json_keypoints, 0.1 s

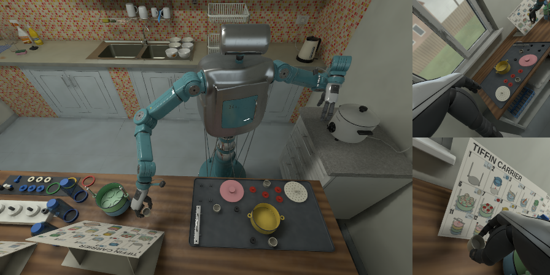R 446 -580 105, 14 11 -98, 61 -79 0, 17, tips 15 24 124, 16 69 126, 7 45 63. L 319 339 402, 0 0 -100, -88 48 0, 96, tips 15 12 123, 21 -106 124, 4 -106 125. Base. Camera 841 -390 991, -65 18 -74, 27 96 0
{"right": {"points": [428.2, -593.1, 222.9, 434.1, -565.1, 104.9, 457.0, -594.8, 104.9], "thumb": [14.8, 24.4, 124.1], "index": [15.5, 69.1, 125.6], "middle": [6.5, 44.6, 62.9]}, "left": {"points": [318.8, 339.0, 522.0, 267.6, 367.1, 402.2, 369.5, 311.7, 401.8], "thumb": [15.2, 12.0, 123.1], "index": [21.2, -105.7, 124.2], "middle": [4.1, -106.2, 125.3]}, "base": [0.0, 0.0, 0.000]}

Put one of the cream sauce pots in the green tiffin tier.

{"right": {"points": [429.1, -592.1, 223.0, 439.4, -570.6, 104.9, 452.9, -588.0, 104.9], "thumb": [16.1, 35.0, 121.6], "index": [16.9, 57.7, 123.1], "middle": [6.5, 44.6, 62.8]}, "left": {"points": [319.5, 339.9, 521.5, 268.4, 367.9, 401.6, 370.3, 312.4, 401.3]}, "base": [-1.7, -4.0, -0.017]}
